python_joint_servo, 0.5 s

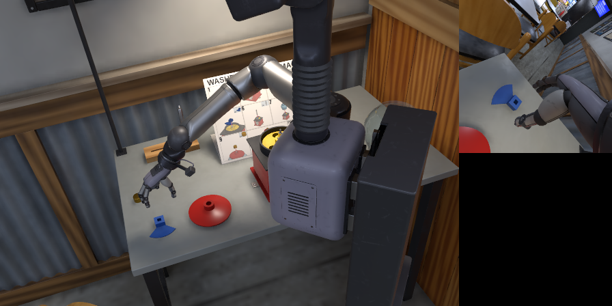R joints 92 42 64 99 -104 -29 18, 521 -44 862, 0 0 -100, 68 73 0, 66, tips 13 0 105, 20 79 106, 5 79 105, -8 34 55. Torso joints 794. Base. Camera -160 621 1715, 42 -67 -61, -88 -46 -11
arm.servo_j([1.613, 0.736, 1.109, 1.723, -1.807, -0.509, 0.310])
arm.gripper.move(0.066)
arm.move_thumb(0.013, 0.000, 0.105)
arm.move_index(0.020, 0.079, 0.106)
arm.move_middle(0.005, 0.079, 0.105)
arm.move_ring(-0.008, 0.034, 0.055)
torso.move(0.794)
base.move(0.000, 0.000, 0.000)

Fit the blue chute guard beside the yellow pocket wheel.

arm.servo_j([1.493, 0.620, 1.110, 1.554, -1.885, -0.438, 0.372])
